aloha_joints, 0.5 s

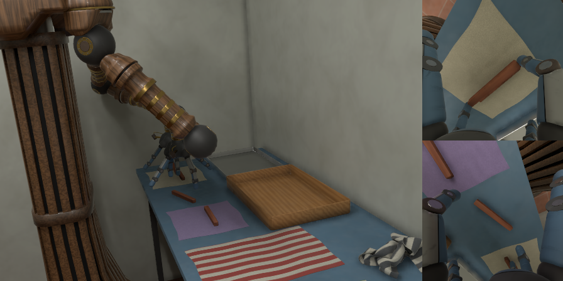R joints 29 45 -111 118 42 -97 -16, 361 60 93, -1 -1 -100, -35 94 0, 186, tips 0 -102 179, 146 0 157, 0 103 179, -146 0 158. L joints 95 64 -132 124 44 -75 -44, 376 377 54, 0 0 -100, 0 100 0, 157, tips 0 85 182, 144 0 159, 0 -92 182, -146 0 157. Torso joints 512. Base. Camera 98 -1669 725, 22 94 -26, 97 -25 -8
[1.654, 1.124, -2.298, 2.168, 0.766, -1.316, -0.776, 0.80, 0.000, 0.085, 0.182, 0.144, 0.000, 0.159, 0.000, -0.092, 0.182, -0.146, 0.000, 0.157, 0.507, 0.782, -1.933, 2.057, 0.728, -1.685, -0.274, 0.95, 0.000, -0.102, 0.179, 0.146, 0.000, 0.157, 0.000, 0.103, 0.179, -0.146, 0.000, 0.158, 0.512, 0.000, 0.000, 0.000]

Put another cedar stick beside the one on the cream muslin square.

[1.662, 1.110, -2.302, 2.158, 0.755, -1.318, -0.786, 0.73, 0.000, 0.083, 0.182, 0.147, 0.000, 0.157, 0.000, -0.089, 0.183, -0.148, 0.000, 0.156, 0.454, 0.781, -1.921, 2.027, 0.726, -1.665, -0.320, 0.95, 0.000, -0.103, 0.179, 0.146, 0.000, 0.158, 0.000, 0.102, 0.179, -0.145, 0.000, 0.158, 0.512, 0.000, 0.000, 0.000]
